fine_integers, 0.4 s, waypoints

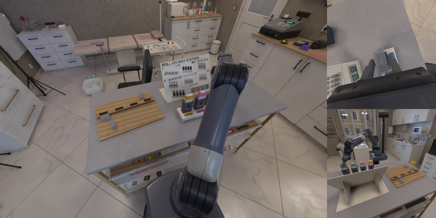R 524 -499 1060, 1 -48 -88, -100 -1 0, 41. Base. Head -18 48. Camera 16 127 1575, 64 -21 -74, -32 -95 0
52446,-49895,106027,19516,-19377,5014,4124,0,0,0,-3221,8314

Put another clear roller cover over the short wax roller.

52789,-49149,108938,19744,-19181,5051,4124,0,1,-1,-3214,8315
